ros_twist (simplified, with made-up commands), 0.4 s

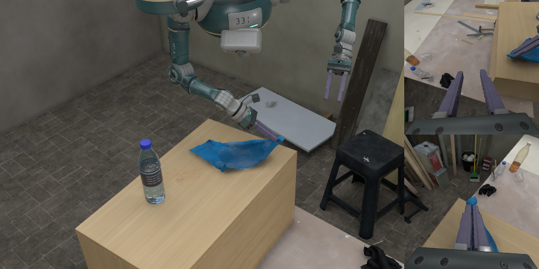R 329 23 465, 38 66 -64, 87 -49 0, 2. L 341 242 583, 59 -49 -64, -64 -77 0, 34. Camera 1634 -569 1549, -78 20 -59, 30 95 -8

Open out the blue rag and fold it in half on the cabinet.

right_twist: {linear: {x: 0.024, y: -0.032, z: 0.217}, angular: {x: 0.01, y: -0.01, z: -0.05}}
right_gripper: {position: 0.004}
left_twist: {linear: {x: 0.000, y: 0.000, z: 0.000}, angular: {x: 0.00, y: 0.00, z: 0.00}}
left_gripper: {position: 0.034}
